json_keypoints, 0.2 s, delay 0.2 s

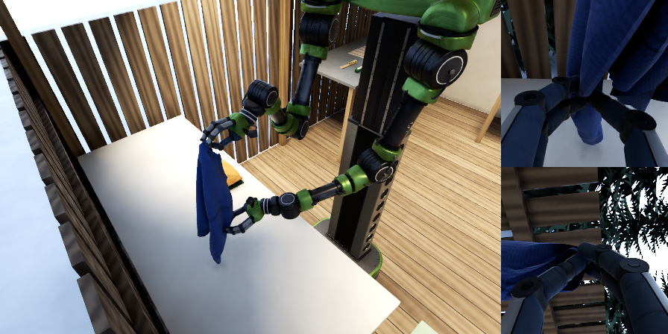R 689 -72 605, 100 9 4, -4 -1 100, 0, tips 0 -5 145, 12 2 147, -12 6 147. L 689 -33 238, 96 -13 -24, -13 -99 1, 0, tips 0 6 146, 12 -6 148, -12 -4 147. Base. Camera 1004 590 1134, -43 -62 -66, -79 61 -5
{"right": {"points": [569.5, -83.2, 600.7, 689.3, -72.2, 595.0, 688.6, -72.3, 615.0], "thumb": [0.0, -5.2, 145.0], "index": [11.5, 1.8, 147.3], "middle": [-11.5, 6.1, 147.2]}, "left": {"points": [573.8, -17.5, 266.4, 688.1, -42.6, 237.7, 690.6, -22.8, 237.6], "thumb": [0.0, 5.6, 146.0], "index": [11.5, -6.1, 147.6], "middle": [-11.5, -4.3, 147.1]}, "base": [0.0, 0.0, 0.000]}

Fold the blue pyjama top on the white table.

{"right": {"points": [566.3, -88.4, 595.7, 685.9, -75.8, 589.6, 685.3, -75.7, 609.6], "thumb": [0.0, 18.6, 130.5], "index": [11.5, -18.1, 135.9], "middle": [-11.5, -14.8, 135.9]}, "left": {"points": [570.9, 0.9, 267.4, 684.6, -25.3, 237.7, 687.6, -5.5, 238.6], "thumb": [0.0, -20.3, 129.9], "index": [11.5, 15.7, 135.9], "middle": [-11.5, 16.5, 135.9]}, "base": [0.1, 0.0, 0.000]}
